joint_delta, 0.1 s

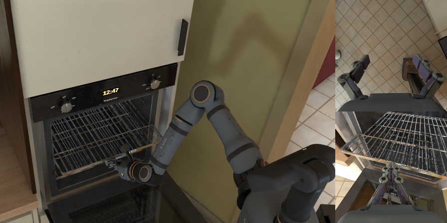R joints -44 121 121 13 -69 139, 505 -492 227, 64 -62 -45, -69 -72 1, 0. L joints 31 104 137 99 -91 -133, 387 331 447, 41 15 -90, 8 -99 -13, 106. Torso joints 781. Camera 444 561 1357, -9 -77 -63, -99 2 12

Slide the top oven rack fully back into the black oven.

R469532412512555529501 L494516499507515498500
